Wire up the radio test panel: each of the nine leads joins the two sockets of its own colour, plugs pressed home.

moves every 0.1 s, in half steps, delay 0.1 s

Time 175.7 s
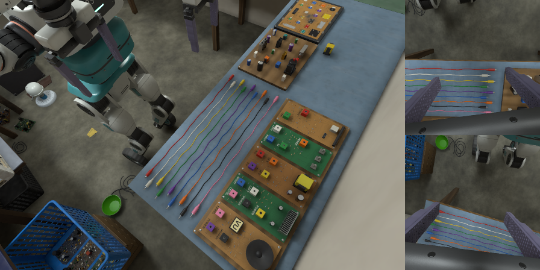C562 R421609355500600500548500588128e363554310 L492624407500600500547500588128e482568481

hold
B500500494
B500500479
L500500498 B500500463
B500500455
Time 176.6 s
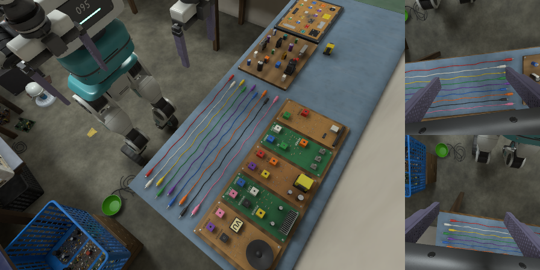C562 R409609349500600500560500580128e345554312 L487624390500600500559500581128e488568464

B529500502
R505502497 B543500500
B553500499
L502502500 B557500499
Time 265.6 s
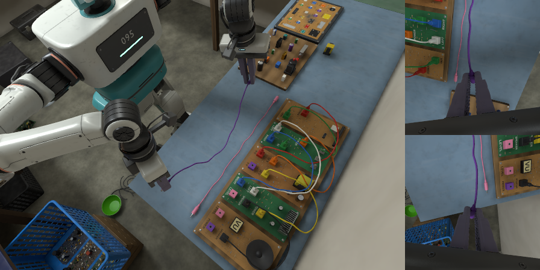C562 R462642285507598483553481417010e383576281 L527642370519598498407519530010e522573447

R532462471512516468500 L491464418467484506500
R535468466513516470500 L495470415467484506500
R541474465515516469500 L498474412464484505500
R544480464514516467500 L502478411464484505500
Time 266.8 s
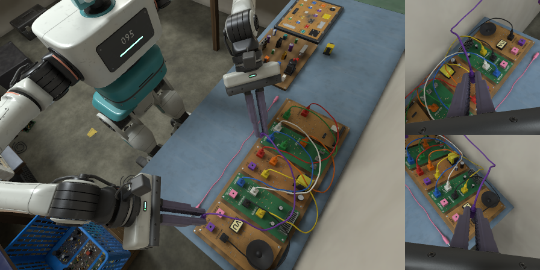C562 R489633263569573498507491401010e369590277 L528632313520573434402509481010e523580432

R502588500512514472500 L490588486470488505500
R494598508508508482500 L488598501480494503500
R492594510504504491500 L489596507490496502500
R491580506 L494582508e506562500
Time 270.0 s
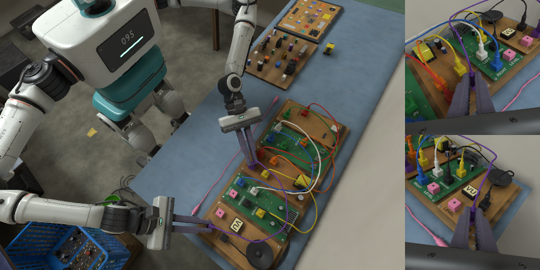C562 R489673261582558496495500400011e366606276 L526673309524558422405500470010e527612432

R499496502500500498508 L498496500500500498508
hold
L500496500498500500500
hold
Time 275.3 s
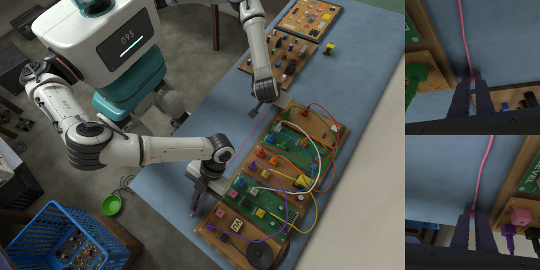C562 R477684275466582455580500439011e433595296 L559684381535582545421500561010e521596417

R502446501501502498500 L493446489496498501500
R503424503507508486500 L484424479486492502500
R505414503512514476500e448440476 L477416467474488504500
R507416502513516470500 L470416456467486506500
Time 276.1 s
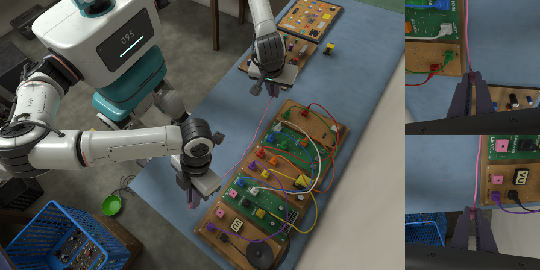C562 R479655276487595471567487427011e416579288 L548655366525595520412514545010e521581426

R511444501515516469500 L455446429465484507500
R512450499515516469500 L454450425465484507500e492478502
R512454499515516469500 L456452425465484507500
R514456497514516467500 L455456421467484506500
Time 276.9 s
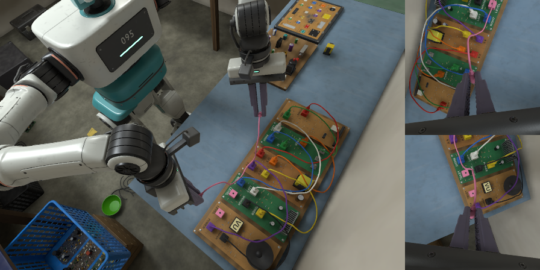C562 R485635275529595491538480410011e392578281 L529635332516595474403520512010e518574425

R527478491514516467500 L462478409465486507500
R528484489515516469500e465516492 L464484406465484507500
R530490488515516469500e467518492 L467488403464484505500e486502469
R532496488514516467500e467524492 L467494403464484505500
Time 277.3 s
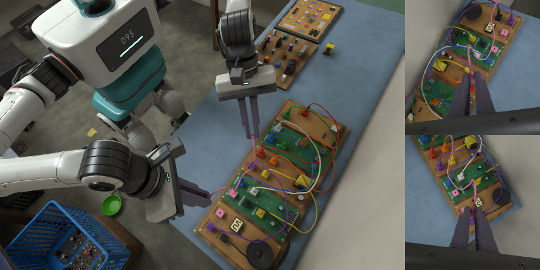C562 R491630273550587497522484404011e384581278 L521631312516587453401516496010e516575420

R532502488514516467500 L468502405464484505500
R528514489514516467500 L468516407466484505500
R524532490514516467500 L468532413464484505500
R516560496514516467500 L474560440464484505500
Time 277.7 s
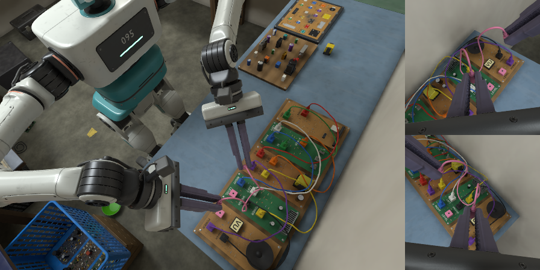C562 R498632270569572498506491401011e378587277 L514632291520572434402509480010e513578411

R507582502513514470500 L480584470467484506500
R498594507509510477500 L483598492477490506500
R492598508505506488500 L486602503486494503500
R492588508503502495500e498524499 L492590508e511566495
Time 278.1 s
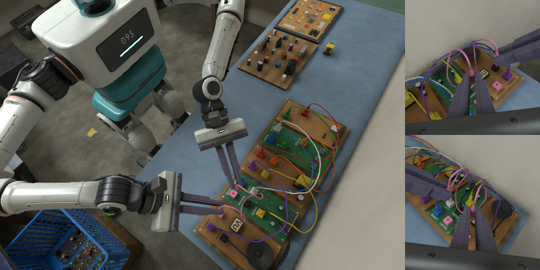C562 R499650271581558496496499400011e370598275 L509650285524559423404500471010e514588407

R494572508 L495572505e502548493
R495552505 L495552503e501536496
R495538503 L497538503e502528500
R498518500 L500518502e500510498
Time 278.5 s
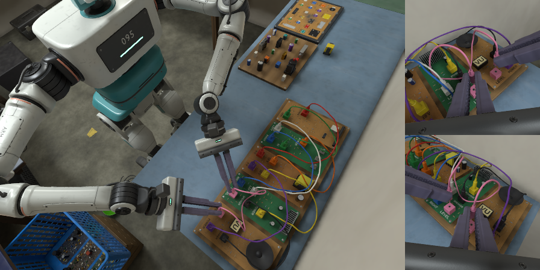C562 R497665272582557497496500400011e370603275 L508665286525557422405500470010e515600405

hold
R500500500
hold
hold
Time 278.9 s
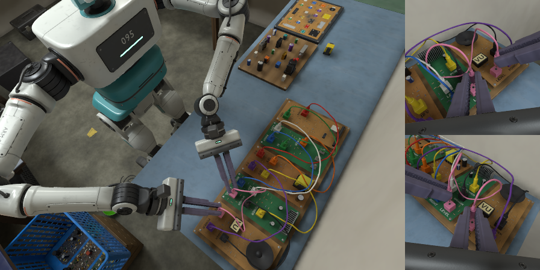C562 R497666272582557497496500400011e371604275 L508666286525558422405500470010e515601405

R501506496 L502508501
R500512492 L505514503
R500514494 L504514501
R500512498 L502512500
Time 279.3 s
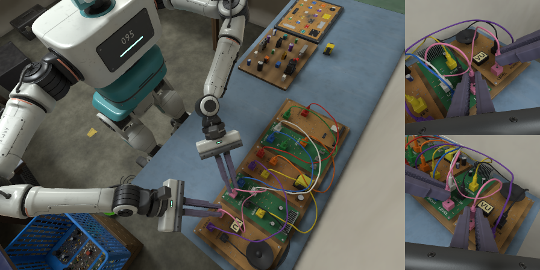C562 R497668271582557497496500400011e371604275 L509668286525558422405500470010e515602405

R500512500 L500512500
R500514500 L500514500
R498522500500500502500 L500524502502500500500
R496534501501500504500 L501536504504500501500
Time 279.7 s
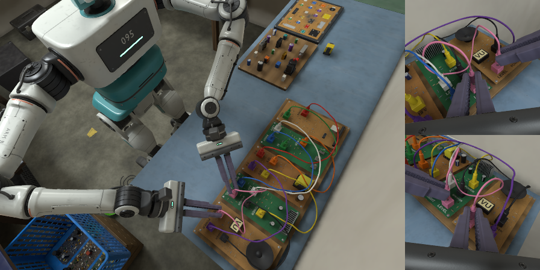C562 R497671271582557496496500400011e372605275 L509670286525557422405500470010e515605405

R496544499500500508500 L499548504507500502500
R494550500501500510500 L500554506509500504500e494510491
R494546500e512502499 L500554506
R494544500 L500544506
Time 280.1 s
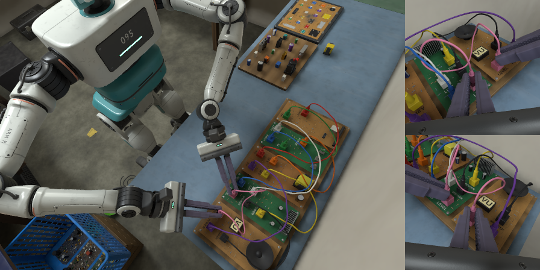C562 R497673271582556496496499400011e373607275 L508673286525556421405500470010e515607405

R496532499502500510500 L499532504509498504500
R498516500501500506500 L500516502507498502500
R500504500 L502506500505500503500
R500496500503500503500 L502498500
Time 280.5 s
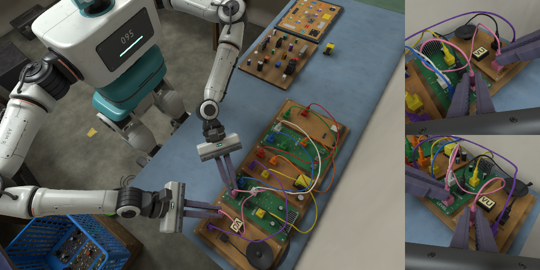C562 R497673271582557496496499400011e372607275 L508673286525556421405501470010e515607405

R500494500 L502496500502500501500
R500494500500500498500
hold
hold
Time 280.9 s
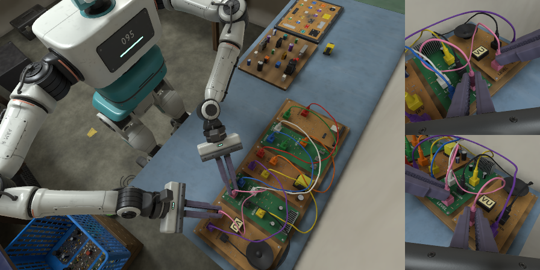C562 R497673271582557497496500400011e372606275 L509673286524558422405500470010e515606405

R500494500500500500510 L502496500498498500510
R500494500500500500508 L502496500498498499508
L502496500500500498500
hold
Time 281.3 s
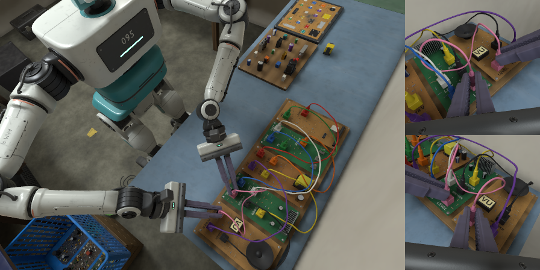C562 R497673271582558497496500400016e372606275 L509673286525558422405500470010e515606405

hold
hold
R496500501 L497500503
R482484501 L492482518
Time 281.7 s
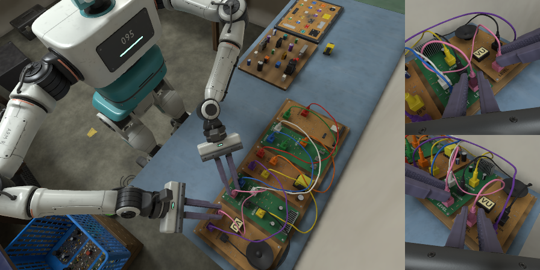C562 R497672271582557497496500400019e372606275 L509672286525557422405500470018e515606405

R463464501 L489462536
R447444503 L484442550e523458540
R439428505500500500540 L481428556500500500540e519440543
R437418506500500500540 L480418559500500500540e516434547
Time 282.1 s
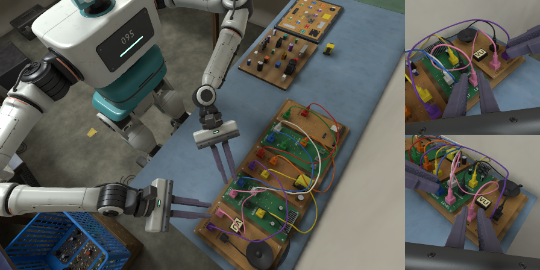C562 R488663271582557496496500400019e363603276 L506663295525557422405500470018e518601411

R441416505500500500540 L481416556500500502540e513436550
R451424502500500500540 L484424550500500502540e508442546
R462436504500500500531 L487438538502500500533
R478464502 L493464520
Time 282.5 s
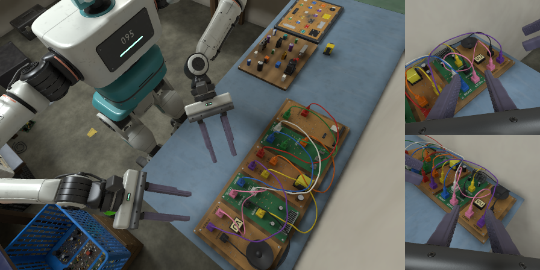C562 R476645272582557496495500400058e347603282 L502645306525557422405500470057e521587421

R494488500
hold
hold
hold
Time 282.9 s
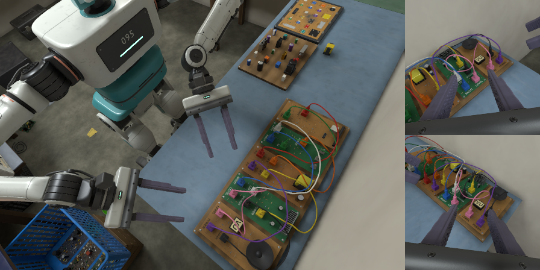C562 R475642272582557496495500400060e345603283 L502642308525557422405500470059e521583423

hold
hold
hold
hold
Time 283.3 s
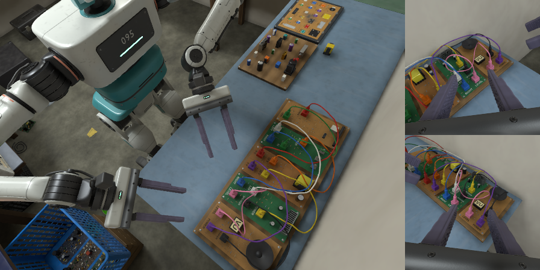C562 R475642272582557496495500400060e345603283 L502642308525557422405500470059e521583423

hold
hold
hold
hold
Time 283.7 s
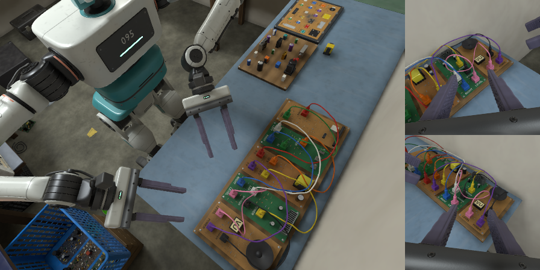C562 R475642272582557496495500400060e345603283 L502642308525557422405500470059e521584423

done
